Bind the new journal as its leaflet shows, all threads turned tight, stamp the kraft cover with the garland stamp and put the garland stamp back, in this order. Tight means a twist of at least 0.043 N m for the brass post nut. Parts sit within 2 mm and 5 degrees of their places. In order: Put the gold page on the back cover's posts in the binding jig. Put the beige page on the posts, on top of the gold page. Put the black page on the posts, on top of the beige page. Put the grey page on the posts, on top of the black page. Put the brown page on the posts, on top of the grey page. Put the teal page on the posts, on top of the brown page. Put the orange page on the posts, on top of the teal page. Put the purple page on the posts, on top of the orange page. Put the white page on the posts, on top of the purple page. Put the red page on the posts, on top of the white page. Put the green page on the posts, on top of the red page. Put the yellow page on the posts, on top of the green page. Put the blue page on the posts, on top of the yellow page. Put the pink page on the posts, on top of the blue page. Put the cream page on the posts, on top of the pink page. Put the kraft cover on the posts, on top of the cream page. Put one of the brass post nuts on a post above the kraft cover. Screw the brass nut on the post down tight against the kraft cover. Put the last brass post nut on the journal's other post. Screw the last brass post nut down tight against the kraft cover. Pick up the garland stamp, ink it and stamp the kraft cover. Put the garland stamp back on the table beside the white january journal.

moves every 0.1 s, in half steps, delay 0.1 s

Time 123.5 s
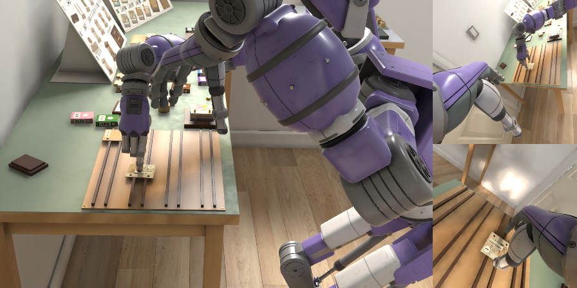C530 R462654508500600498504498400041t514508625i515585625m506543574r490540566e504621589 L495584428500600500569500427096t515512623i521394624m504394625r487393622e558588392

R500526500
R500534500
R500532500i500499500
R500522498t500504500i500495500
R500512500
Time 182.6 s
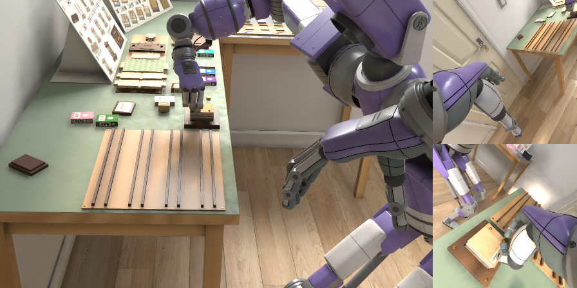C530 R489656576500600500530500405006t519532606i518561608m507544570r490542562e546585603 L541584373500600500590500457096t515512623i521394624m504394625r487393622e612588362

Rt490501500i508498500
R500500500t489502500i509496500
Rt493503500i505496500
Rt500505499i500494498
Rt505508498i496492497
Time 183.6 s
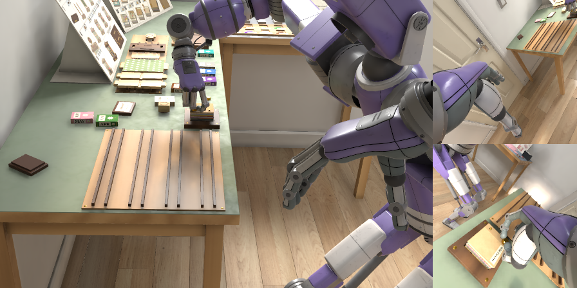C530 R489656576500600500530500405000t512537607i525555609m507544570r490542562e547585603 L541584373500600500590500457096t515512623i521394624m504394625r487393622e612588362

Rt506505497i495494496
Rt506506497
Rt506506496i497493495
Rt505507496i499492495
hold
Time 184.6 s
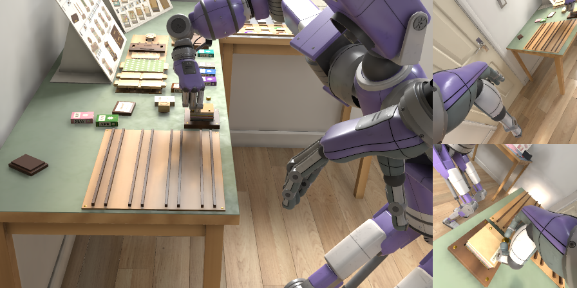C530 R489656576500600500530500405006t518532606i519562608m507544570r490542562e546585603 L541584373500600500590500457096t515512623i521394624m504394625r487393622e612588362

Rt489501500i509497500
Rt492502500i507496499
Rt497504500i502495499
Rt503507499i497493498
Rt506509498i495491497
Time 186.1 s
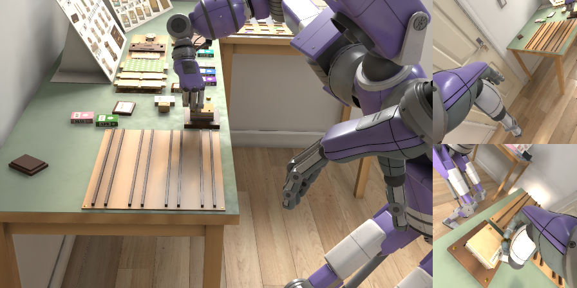C530 R489656576500600500530500405001t518535607i519558609m507544570r490542562e547585603 L541584373500600500590500457096t515512623i521394624m504394625r487393622e612588362

Rt501498499i499502499
Rt500497499i499504499
Rt498498499i501503499
Rt494499501i506501500
Rt490501501i509498500
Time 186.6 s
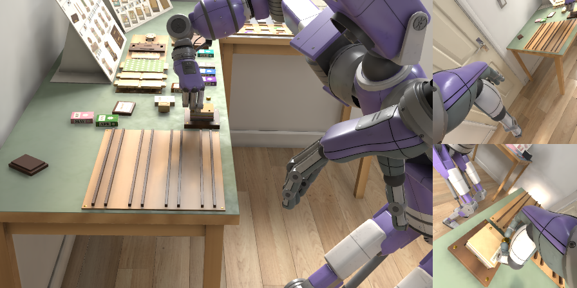C530 R489656576500600500530500405006t517532606i520562608m507544570r490542562e546585603 L541584373500600500590500457096t515512623i521394624m504394625r487393622e612588362

Rt490502501i509496500
Rt495503500i504495500
Rt501505499i499493499
Rt505508498i495491497
Rt506509497i495492496
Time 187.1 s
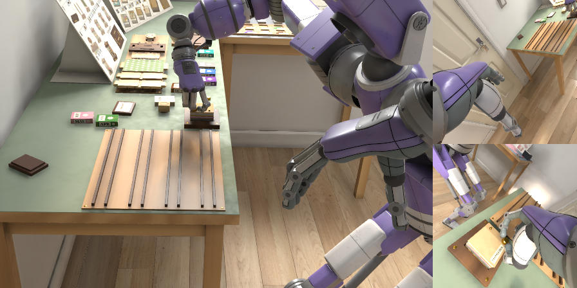C530 R489656576500600500530500405000t510537606i526554608m507544570r490542562e546585603 L541584373500600500590500457096t515512623i521394624m504394625r487393622e612588362

Rt506505498i496494497
hold
Rt506505497i496494496
Rt506505497i496494496
Rt506505497i495494496
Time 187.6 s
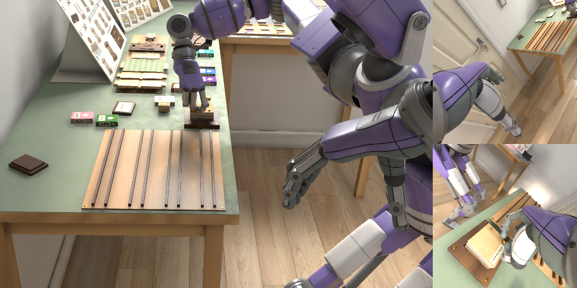C530 R489656576500600500530500405000t513536606i524556609m507544570r490542562e547585603 L541584373500600500590500457096t515512623i521394624m504394625r487393622e612588362

Rt506506496
Rt505507496
Rt504507496
Rt503507497
Rt501498500i499501499
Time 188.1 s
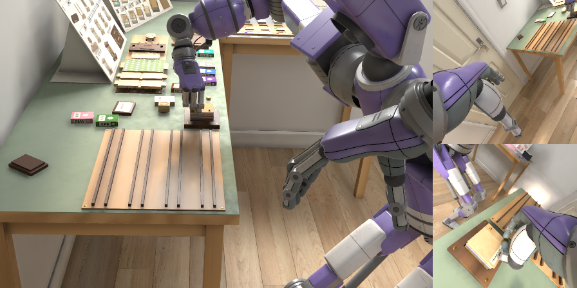C530 R489656576500600500530500405001t519535606i520558609m507544570r490542562e547585603 L541584373500600500590500457096t515512623i521394624m504394625r487393622e612588362

Rt501497500i498504499
Rt499497500i499504499
Rt495498500i503502499
Rt491500500i507499500
Rt490502500i509497500
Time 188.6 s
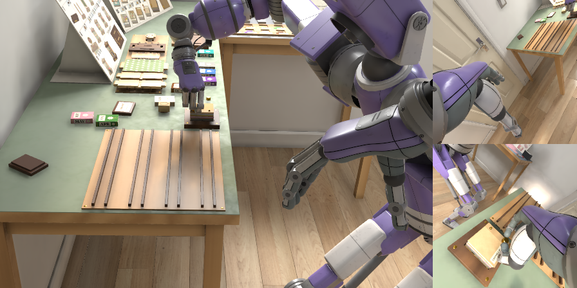C530 R489656576500600500530500405006t514532606i522561608m507544570r490542562e546585603 L541584373500600500590500457096t515512623i521394624m504394625r487393622e612588362

Ri506496500
Rt498504500i501494499
Rt504507499i497492498
Rt506509498i495491497
Rt506506498
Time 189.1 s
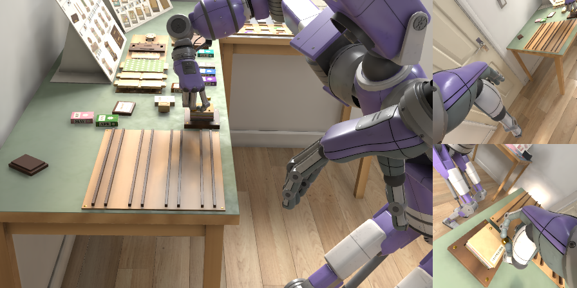C530 R489656576500600500530500405000t510537606i526555608m507544570r490542562e546585603 L541584373500600500590500457096t515512623i521394624m504394625r487393622e612588362

hold
Rt506505497i496494496
Rt506505497
Rt506506496i496494495
Rt506506496i496493495
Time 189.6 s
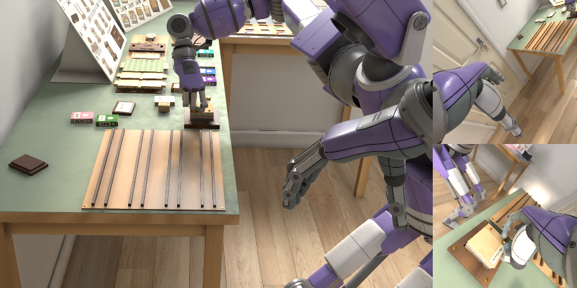C530 R489656576500600500530500405000t514536607i523557609m507544570r490542562e547585603 L541584373500600500590500457096t515512623i521394624m504394625r487393622e612588362

Rt506506496
Ri498492496
hold
Rt501499500i500500499
Rt501498500i500503499
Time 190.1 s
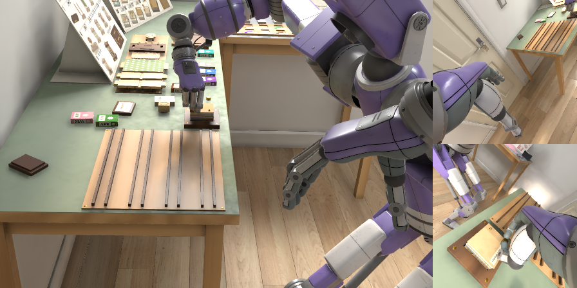C530 R489656576500600500530500405002t519534606i518558609m507544570r490542562e547585603 L541584373500600500590500457096t515512623i521394624m504394625r487393622e612588362

Rt500497500i500504499
Rt497498500i502503499
Rt493499500i506500500
Rt490501500i509497500
Rt491502500i508496500
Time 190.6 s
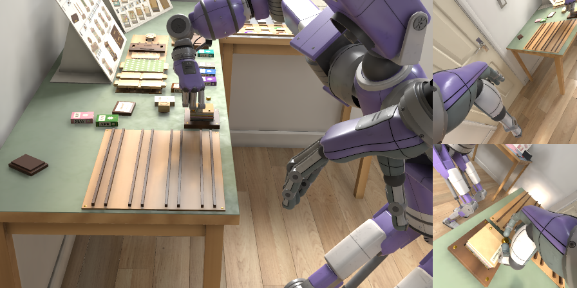C530 R489656576500600500530500405005t513532606i524561608m507544570r490542562e546585603 L541584373500600500590500457096t515512623i521394624m504394625r487393622e612588362

Rt495504500i503495499
Rt502507499i498493498
Rt506509498i495491497
Rt507506498i495493497
hold
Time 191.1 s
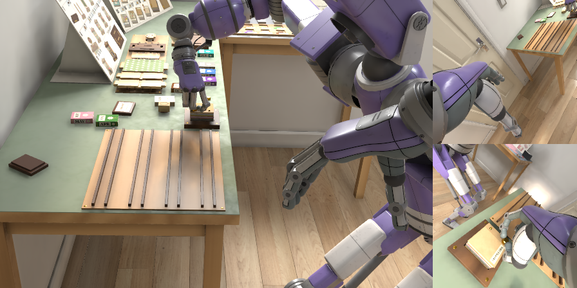C530 R489656576500600500530500405000t510537606i526555608m507544570r490542562e546585603 L541584373500600500590500457096t515512623i521394624m504394625r487393622e612588362

hold
Rt506505497
Rt506505497i496494496
Rt507505497
Rt507506497
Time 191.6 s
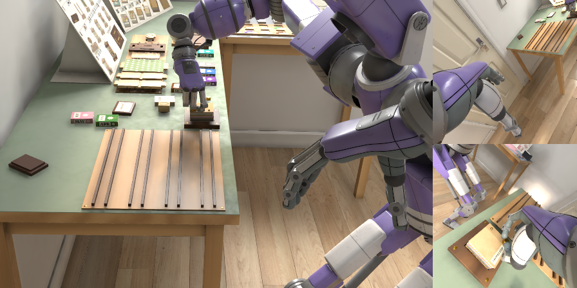C530 R489656576500600500530500405000t514535606i522556608m507544570r490542562e547585603 L541584373500600500590500457096t515512623i521394624m504394625r487393622e612588362

Ri498493496
Rt505507497
Rt504507497i500494497
Rt502502498i500500499
Rt500494501i499508502
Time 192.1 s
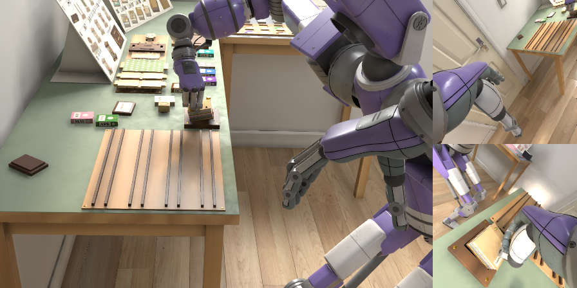C530 R489656576500600500530500405000t519539604i520552605m507544570r490542562e546585603 L541584373500600500590500457096t515512623i521394624m504394625r487393622e612588362

Rt500492502i498510503
hold
Ri499504501
Rt499499500i500501500
Ri501500500
Rt500499500i500501500
Rt499499501m500499503r500499502
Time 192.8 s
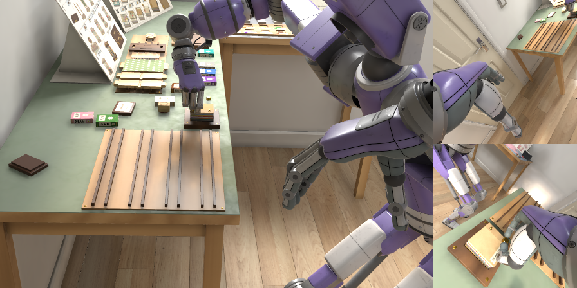C530 R489656576500600500530500405007t518531606i518562608m507544570r490542562e546585603 L541584373500600500590500457096t515512623i521394624m504394625r487393622e612588362

Rm500499504r500499504
Rt499501500i500498499r500499504
R500502500t500505500i501495500
R501504498t500505500
R501504498i500498500
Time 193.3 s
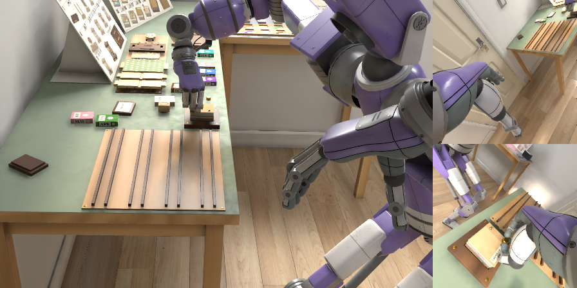C530 R489657576500600500530500405002t518534607i519560608m507543574r490541566e546585603 L541584373500600500590500457096t515512623i521394624m504394625r487393622e612588362

Rt500499499i500499499
R500502500500506500500t501504497i501494497m500500499r500500498
R500502500500514500500t501509494i502489494m500500497r500500497
R500500502500520500500t501512493i502488493
R499500502500522500500t501509495i502490494m500500497r500500497
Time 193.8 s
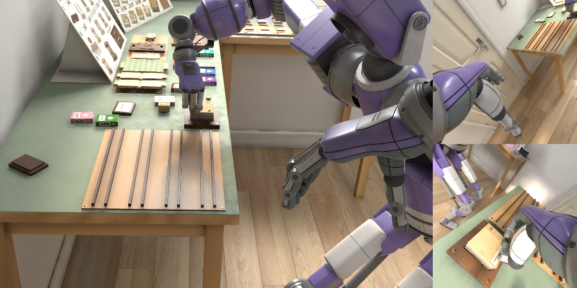C530 R489657576500600500522500403001t517534605i518558608m507543571r490541563e548584603 L541584373500600500590500457096t515512623i521394624m504394625r487393622e612588362

R498500500500524500500t501507497i501492496m500500497r500500497
R498500500500524500500t502508497i502491496m500500497
R498500500500518500500t501507497i501492496m500500497r500500497
Rt501506498i501493497m500500497
Rm500500497r500501497
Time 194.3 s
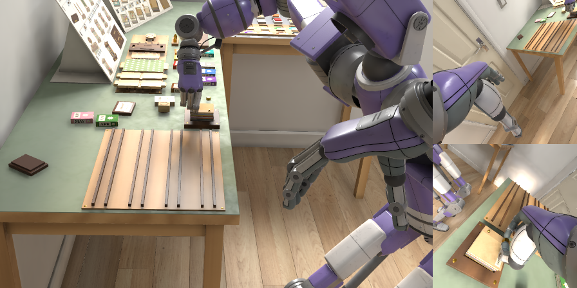C530 R489657576500600500506500400001t517534606i518558608m507544567r490541559e551582603 L541584373500600500590500457096t515512623i521394624m504394625r487393622e612588362

Rt502507497i502492496m500500497
Rt502509496i502491495m500501498r500501498
Ri502490495m500501498r500501498
Rt501506497i500493496
R500502502500506500500t501508496i501491495m500501499r500501499
